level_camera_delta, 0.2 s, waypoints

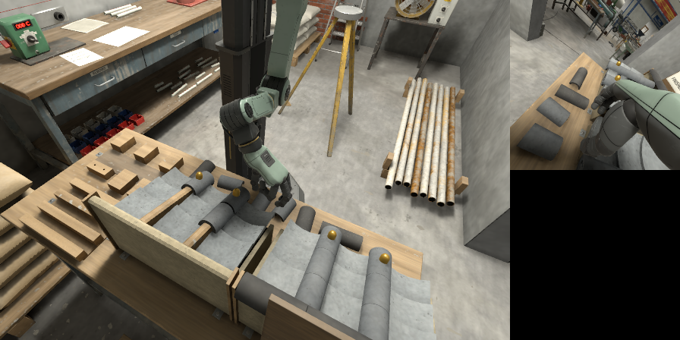R 61 638 517, -8 100 -6, 83 3 -56, 68, tips 19 12 149, 31 99 150, 8 99 150, -13 49 79. Base. Camera 788, 2 72 69, 100 -3 0

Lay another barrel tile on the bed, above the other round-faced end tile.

R526544511504503495501t500499500i500500500m500500500r500500499 B500500500
